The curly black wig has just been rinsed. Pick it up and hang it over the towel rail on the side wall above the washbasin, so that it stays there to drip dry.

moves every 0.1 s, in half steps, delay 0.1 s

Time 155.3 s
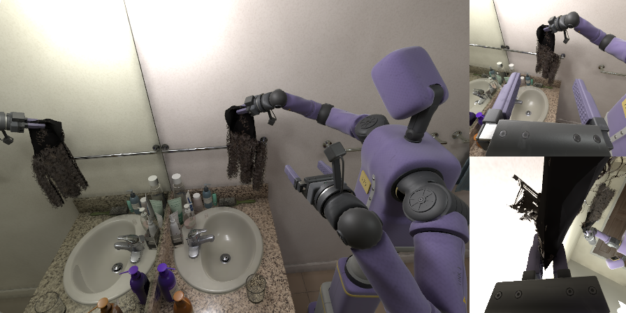C535 R499611492422541548473547416010e585616480 L535589362475507597597507524068e579624291

R504394504528492509500
R504394504529492511500
R504394504529492511500
R504396506528492509500
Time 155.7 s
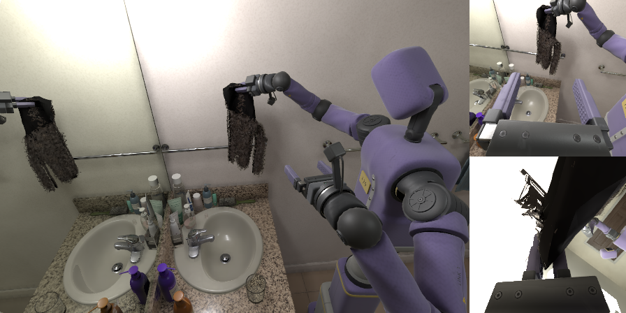C535 R499588493417525550474562426010e581611479 L535589362475507597597507524068e579624291

R505406514528494507500
R503418522524494507500
R502440532520496505500
R502462540516498503500
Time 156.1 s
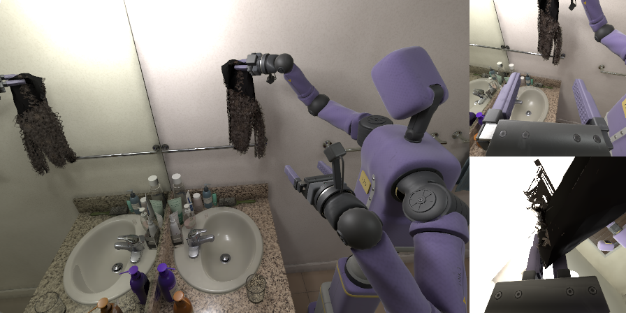C535 R499568497414511549474574438010e577605477 L535589362475507597597507524068e579624291

R502478546512498503500
R502488550510498502500
R503496552508500500500
R500498548506502500500
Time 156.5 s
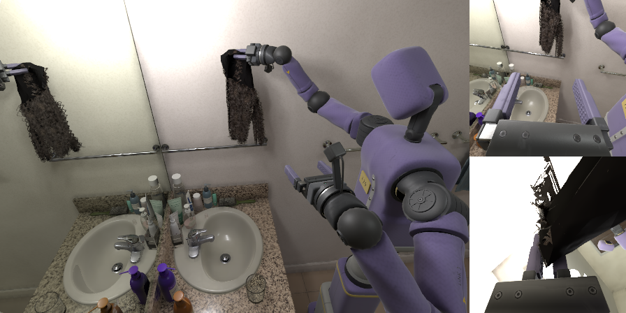C535 R498562507413505548474579445010e576602476 L535589362475507597597507524068e579624291

R500498538506500500500
R501496526
R505498512
R506498500502502500500
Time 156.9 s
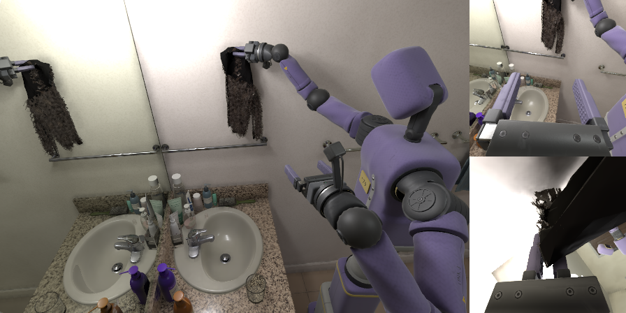C535 R497562517412504548475581448010e575599476 L535589362475507597597507524068e579624291

hold
hold
hold
hold
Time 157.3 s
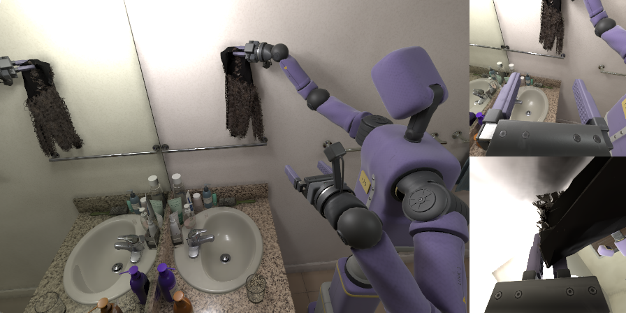C535 R497562518413504549474582448010e575599476 L535589362475507597597507524068e579624291

hold
R506498494
hold
hold
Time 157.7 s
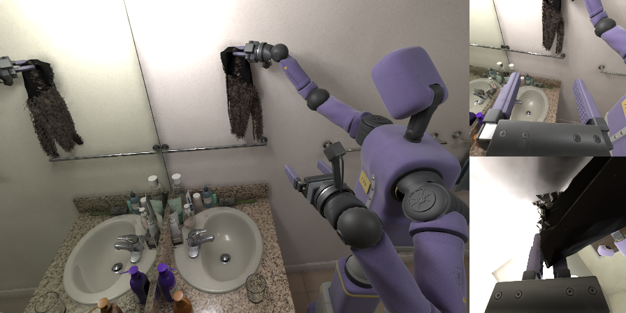C535 R497563518413504549474582448010e576599476 L535589362475507597597507524068e579624291

hold
hold
hold
hold
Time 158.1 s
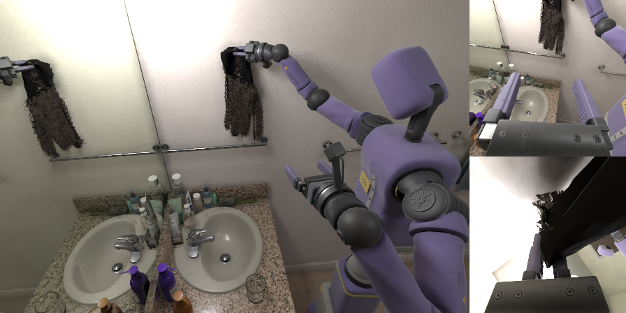C535 R497563518413504549474582448010e576599476 L535589362475507597597507524068e579624291

hold
hold
hold
hold
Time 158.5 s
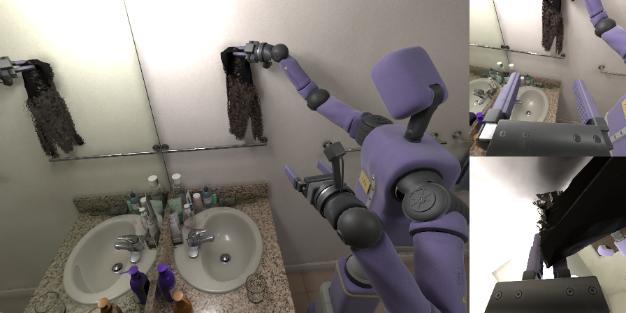C535 R497563517413504549474582448010e576599476 L535589362475507597597507524068e579624291

hold
hold
hold
hold
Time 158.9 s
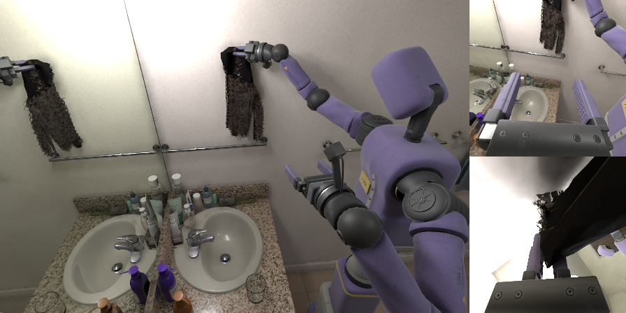C535 R497563518413504549474582448010e576599476 L535589362475507597597507524068e579624291

hold
hold
hold
hold
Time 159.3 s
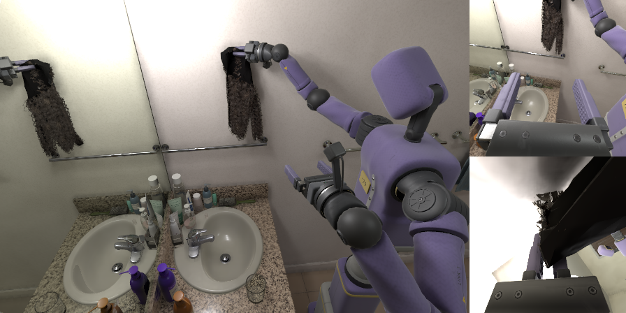C535 R497563517413504549474582448010e576599476 L535589362475507597597507524068e579624291

hold
hold
hold
hold
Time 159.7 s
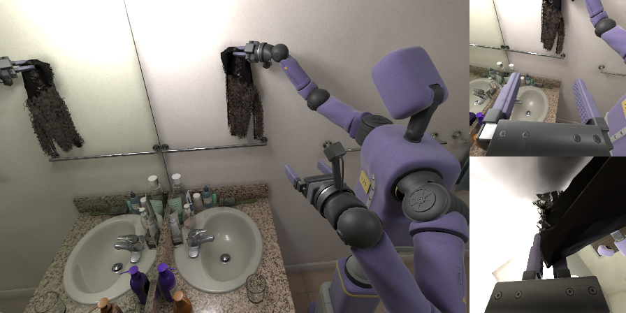C535 R497563517413504549474582448010e576599476 L535589362475507597597507524068e579624291

hold
hold
hold
hold
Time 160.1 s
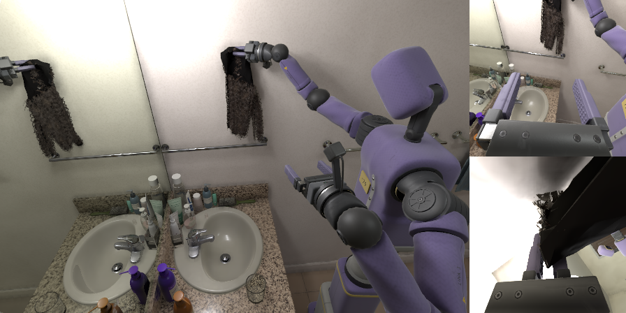C535 R497563517413504549474582448010e576599476 L535589362475507597597507524068e579624291

hold
hold
hold
hold
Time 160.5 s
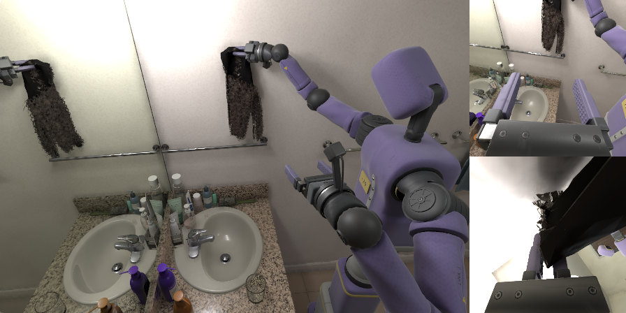C535 R497563517413504549474582448010e576599476 L535589362475507597597507524068e579624291

hold
hold
hold
hold
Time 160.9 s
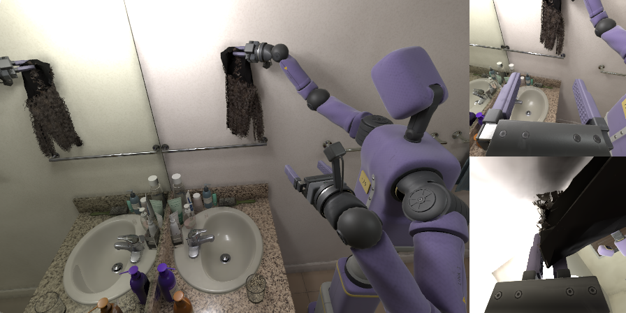C535 R497563517413504549474582448010e576599476 L535589362475507597597507524068e579624291

hold
hold
hold
hold
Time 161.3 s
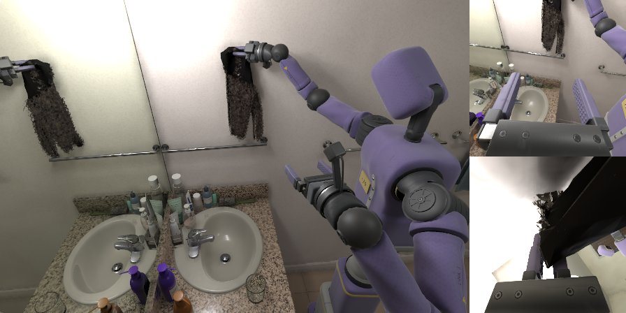C535 R497563517413504549474582448010e576599476 L535589362475507597597507524068e579624291

hold
hold
hold
hold
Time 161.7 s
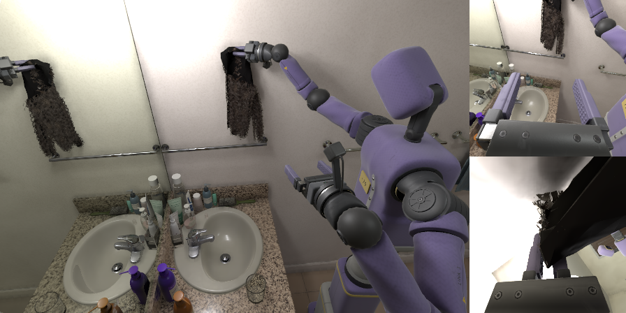C535 R497563517413504549474582448010e576599476 L535589362475507597597507524068e579624291

hold
hold
hold
hold
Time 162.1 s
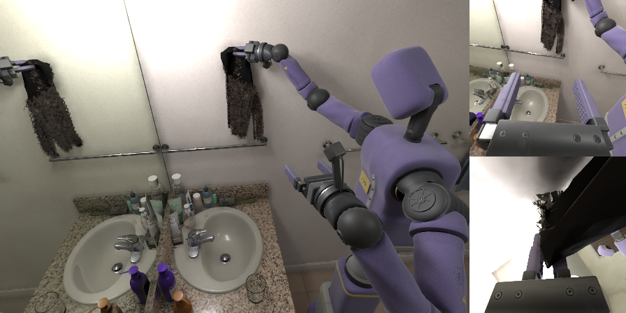C535 R497563517413504549474582448010e576599476 L535589362475507597597507524068e579624291

hold
hold
hold
hold
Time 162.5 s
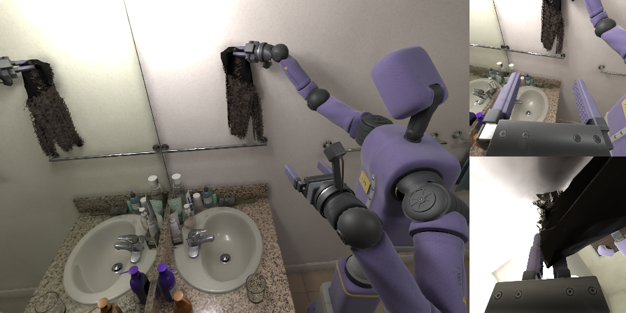C535 R497563517413504549474582448010e576599476 L535589362475507597597507524068e579624291

hold
hold
hold
hold
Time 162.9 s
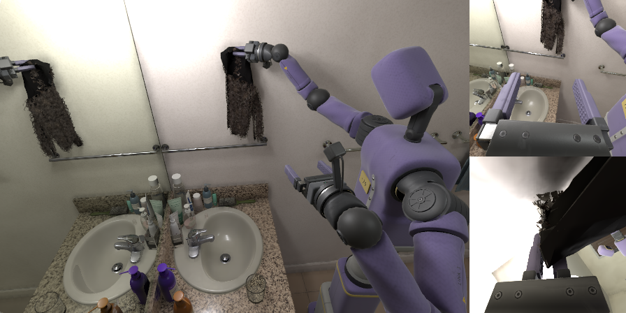C535 R497563517413504549474582448010e576599476 L535589362475507597597507524068e579624291

hold
hold
hold
hold
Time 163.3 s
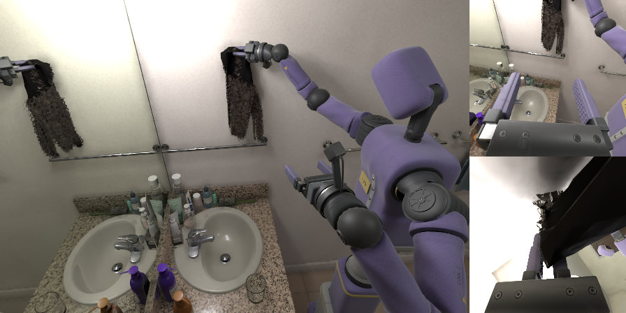C535 R497563517413504549474582448010e576599476 L535589362475507597597507524068e579624291

hold
hold
hold
hold
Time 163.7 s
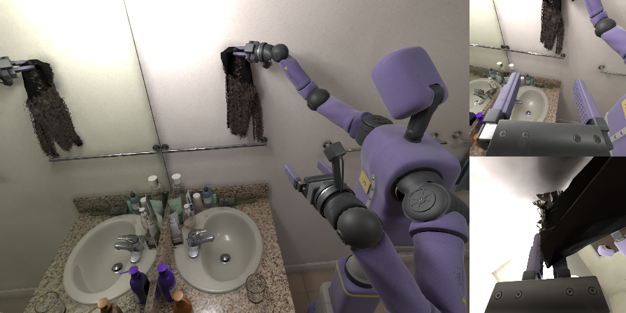C535 R497563517413504549474582448010e576599476 L535589362475507597597507524068e579624291

hold
hold
hold
hold
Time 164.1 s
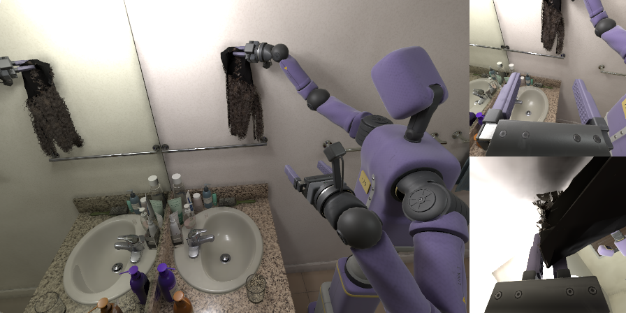C535 R497563517413504549474582448010e576599476 L535589362475507597597507524068e579624291

hold
hold
hold
R504506500500500498500
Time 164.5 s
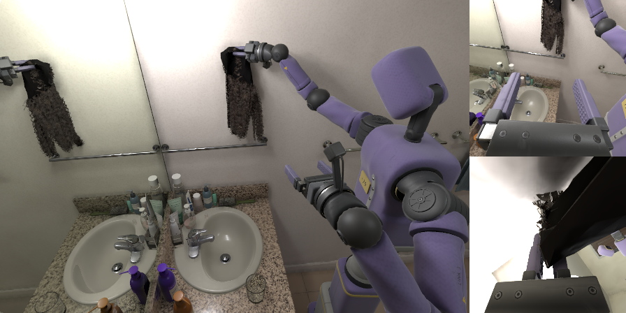C535 R497563517413504549474582448010e576599476 L535589362475507597597507524068e579624291

R502516506
R502522510498500496500
R505524512496500494500
R504524510498500494500
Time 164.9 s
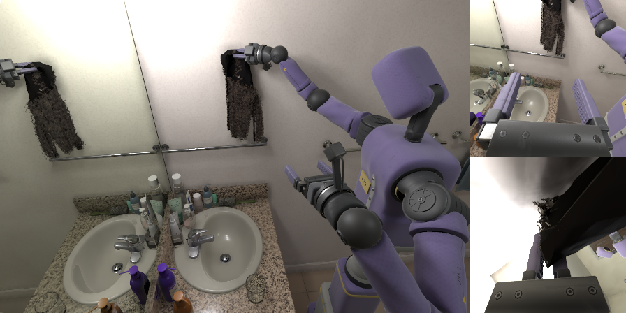C535 R497566519413506549476582447010e576600476 L535589362475507597597507524068e579624291

R504520508498500494500
hold
hold
R504498496
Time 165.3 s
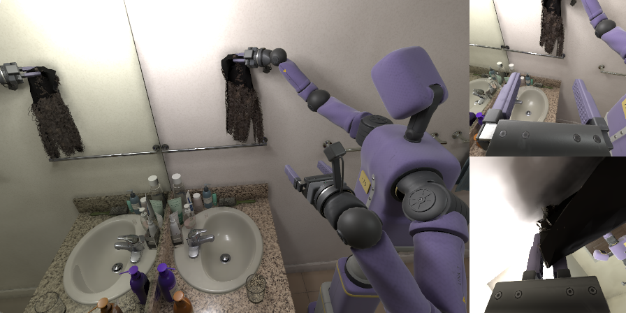C535 R497570522413510549479581446010e576601476 L535589362475507597597507524068e579624291

hold
hold
hold
hold
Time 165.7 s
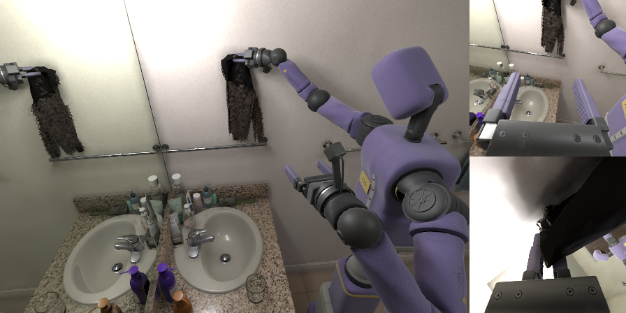C535 R497570522413510549479581446010e576601476 L535589362475507597597507524068e579624291

hold
hold
hold
hold
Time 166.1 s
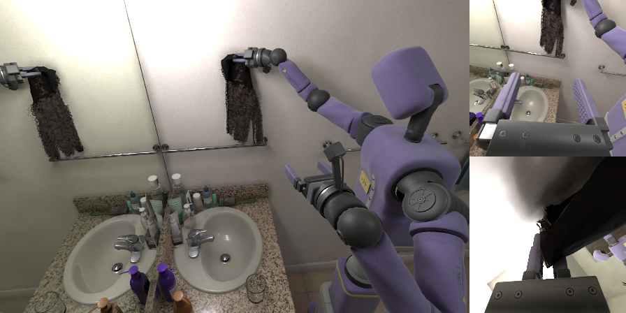C535 R497570522413510549479581446010e576601476 L535589362475507597597507524068e579624291

hold
hold
hold
hold
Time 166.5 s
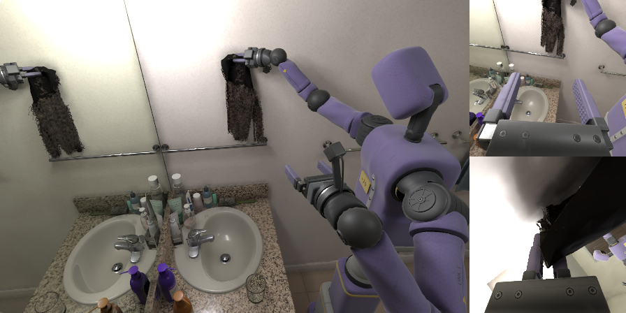C535 R497570522413510549479581446010e576601476 L535589362475507597597507524068e579624291

hold
hold
hold
hold
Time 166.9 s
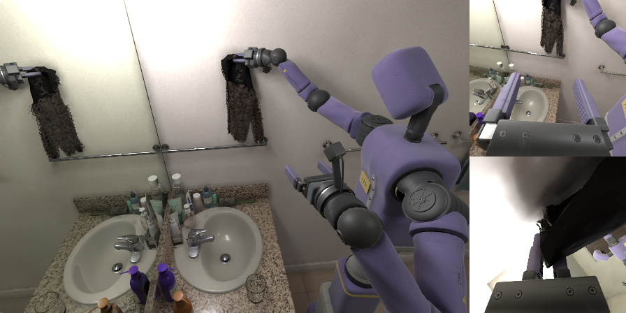C535 R497570522413510549479581446010e576601476 L535589362475507597597507524068e579624291

hold
hold
hold
hold
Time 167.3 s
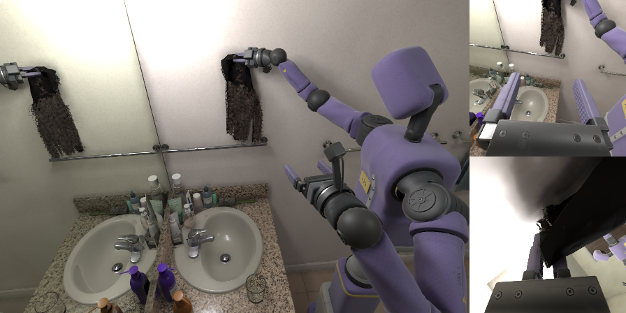C535 R497570522413510549479581446010e576601476 L535589362475507597597507524068e579624291

hold
hold
hold
hold
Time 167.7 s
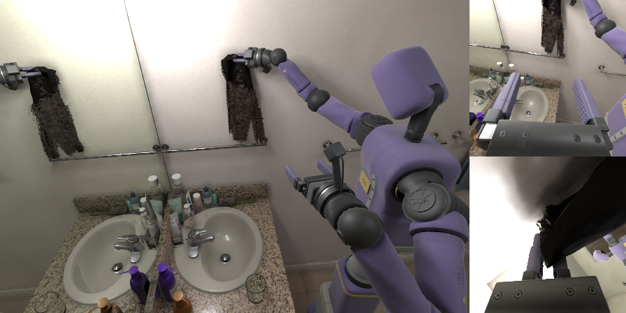C535 R497570522413510549479581446010e576601476 L535589362475507597597507524068e579624291

hold
hold
hold
hold
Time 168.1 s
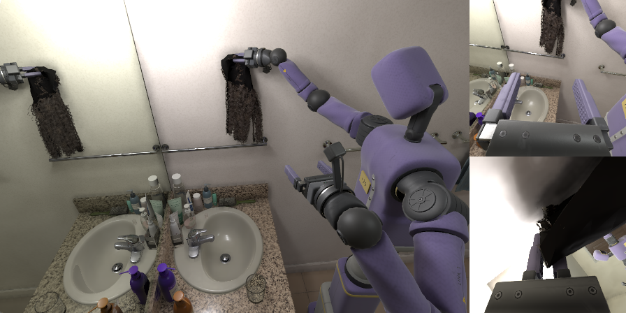C535 R497570522413510549479581446010e576601476 L535589362475507597597507524068e579624291

hold
hold
hold
hold
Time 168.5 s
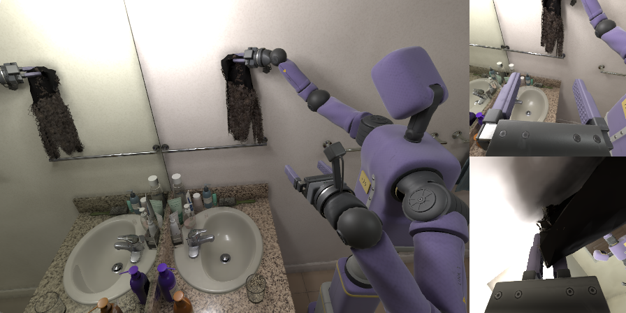C535 R497570522413510549479581446010e576601476 L535589362475507597597507524068e579624291

hold
hold
hold
hold
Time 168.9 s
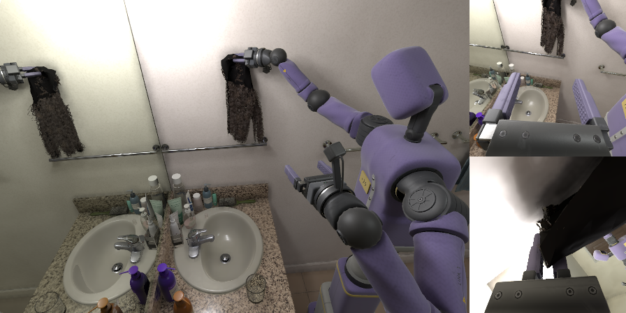C535 R497570522413510549479581446010e576601476 L535589362475507597597507524068e579624291

hold
hold
hold
hold
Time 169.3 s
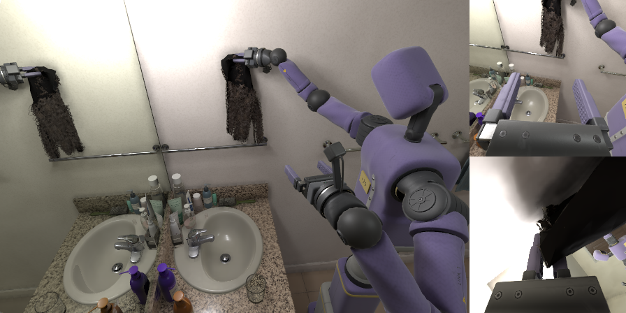C535 R497570522413510549479581446010e576601476 L535589362475507597597507524068e579624291

hold
hold
hold
R504514494498500498500
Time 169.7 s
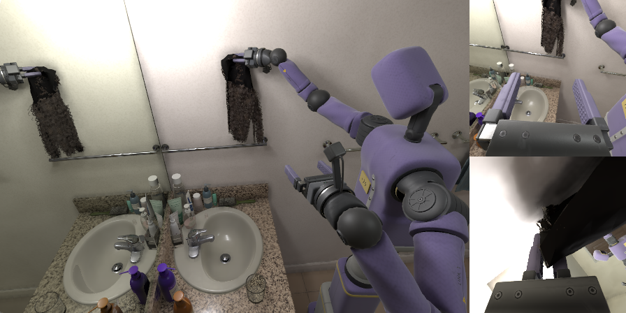C535 R497570522413510549479581446010e576601476 L535589362475507597597507524068e579624291

R504532494496500496500
R502550496494500492500
R502566496492500490500
R502572496492500490500
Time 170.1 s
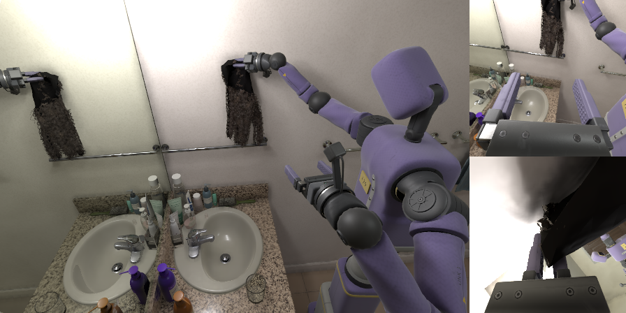C535 R497577522414514549481580443010e578604478 L535589362475507597597507524068e579624291

R502574496492500490500
R502574494492498490500
R502574494492500490500
R502576494492500490500
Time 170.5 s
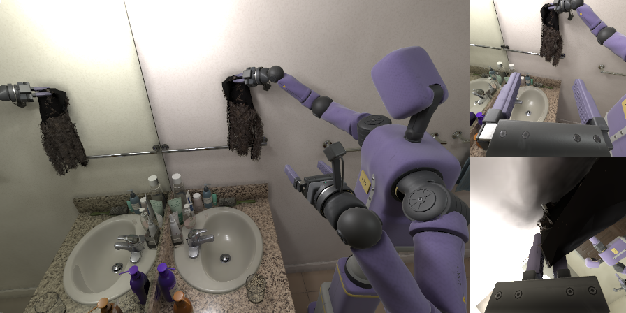C535 R496594522415523547487578438010e583609480 L535589362475507597597507524068e579624291

R504578494489500488500
R504576494490500490500
R504574494492500490500
R504574494492500490500
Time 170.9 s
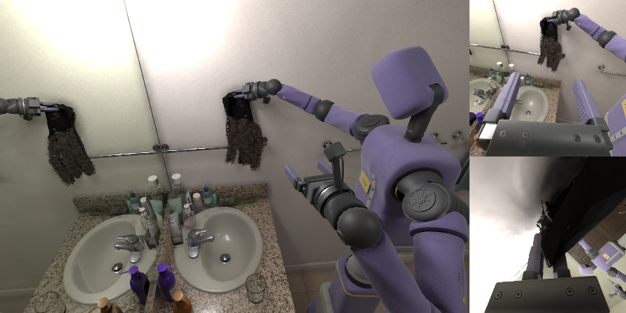C535 R496611521417532546492574433010e586614481 L535589362475507597597507524068e579624291

R504572494492500490500
R504558494494500492500
R504540494496500494500
R504520494
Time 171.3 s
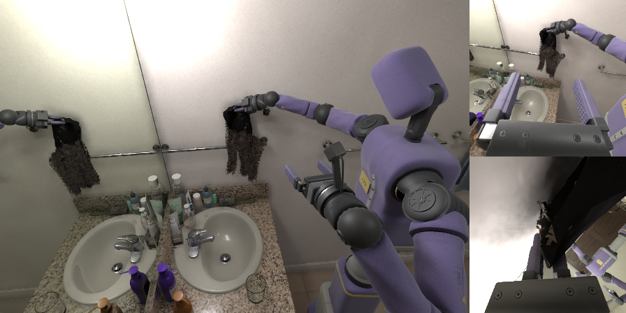C535 R495627521420540544497570429010e586617480 L535589362475507597597507524068e579624291

hold
hold
hold
hold
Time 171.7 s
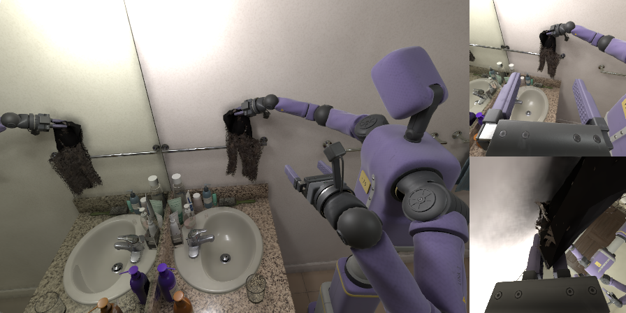C535 R495630521420542543498570428010e586618480 L535589362475507597597507524068e579624291

hold
R506496496
hold
hold
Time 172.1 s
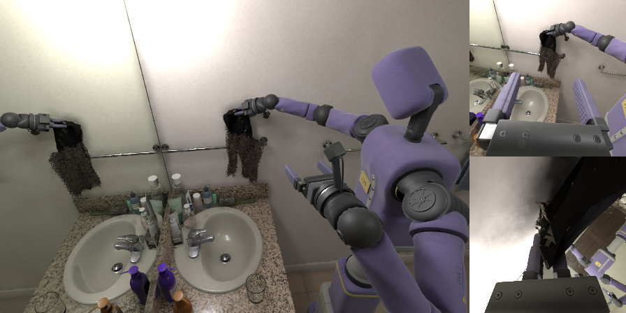C535 R495630521420542543498570428010e586618480 L535589362475507597597507524068e579624291

R504496496
hold
hold
hold
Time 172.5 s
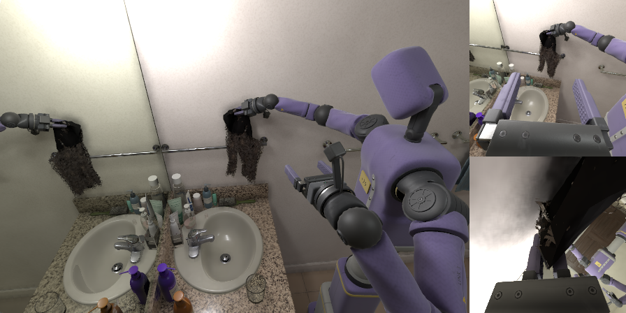C535 R495630521420542543498570428010e586618480 L535589362475507597597507524068e579624291

hold
hold
hold
hold
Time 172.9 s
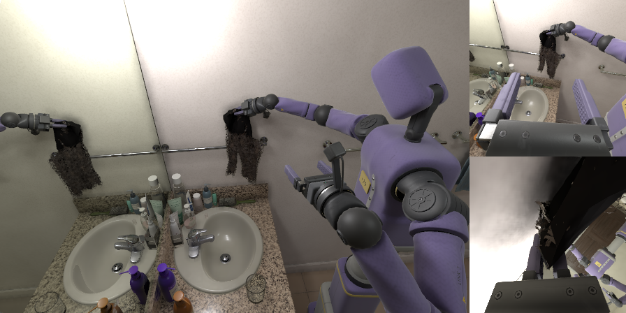C535 R495630521420542543498570428010e586618480 L535589362475507597597507524068e579624291

hold
hold
hold
hold
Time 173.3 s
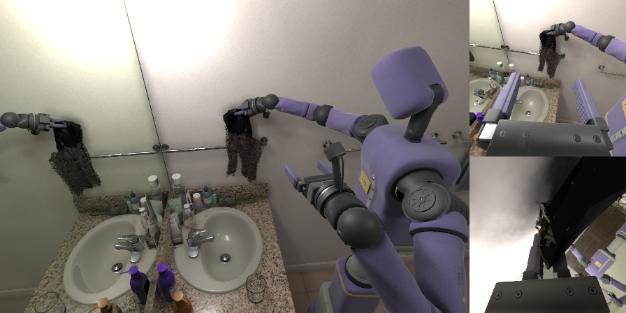C535 R495630521420542543498570428010e586618480 L535589362475507597597507524068e579624291

hold
hold
hold
hold
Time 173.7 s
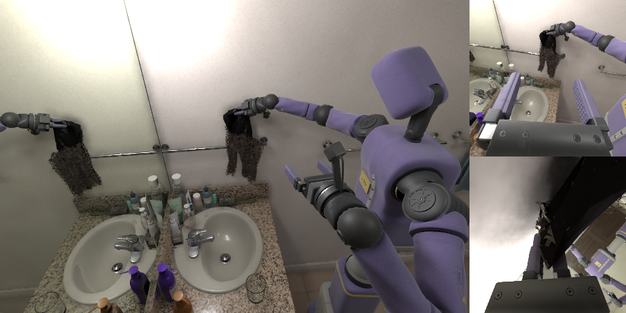C535 R495630521420542543498570428010e586618480 L535589362475507597597507524068e579624291

hold
hold
hold
hold
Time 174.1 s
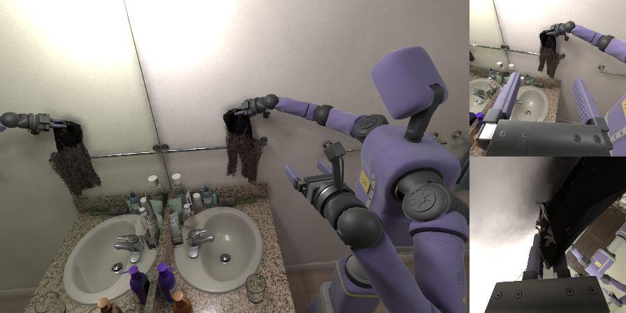C535 R495630521420542543498570428010e586618480 L535589362475507597597507524068e579624291

hold
hold
hold
hold
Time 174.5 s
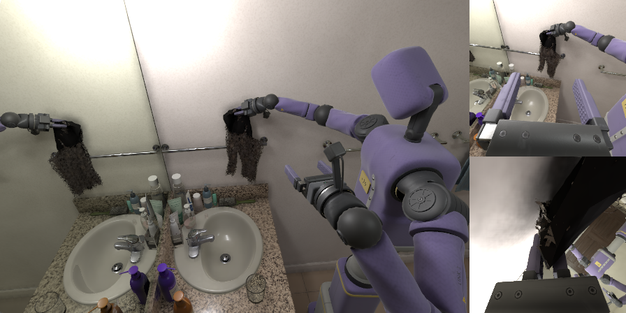C535 R495630521420542543498570428010e586618480 L535589362475507597597507524068e579624291

hold
hold
hold
hold
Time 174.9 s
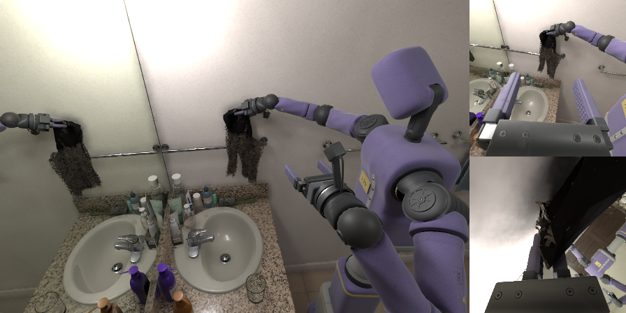C535 R495630521420542543498570428010e586618480 L535589362475507597597507524068e579624291

hold
hold
hold
hold
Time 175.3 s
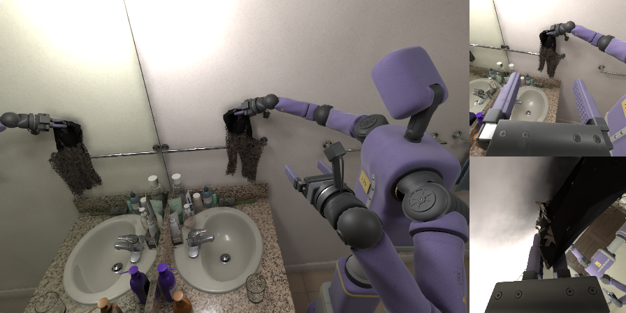C535 R495630521420542543498570428010e586618480 L535589362475507597597507524068e579624291

hold
hold
hold
hold
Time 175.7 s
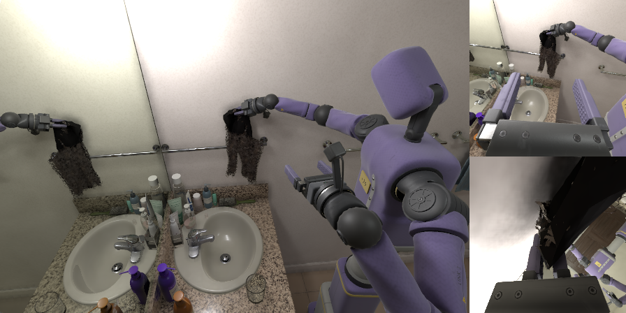C535 R495630521420542543498570428010e586618480 L535589362475507597597507524068e579624291

hold
hold
hold
hold
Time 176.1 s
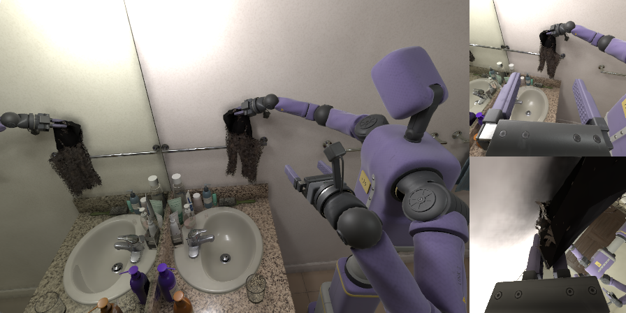C535 R495630521420542543498570428010e586618480 L535589362475507597597507524068e579624291

hold
hold
hold
hold
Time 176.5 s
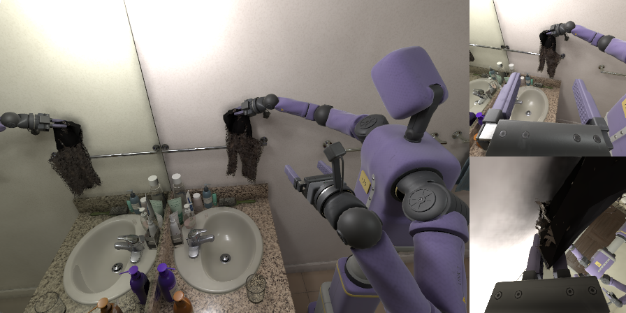C535 R495630521420542543498570428010e586618480 L535589362475507597597507524068e579624291

hold
hold
hold
hold
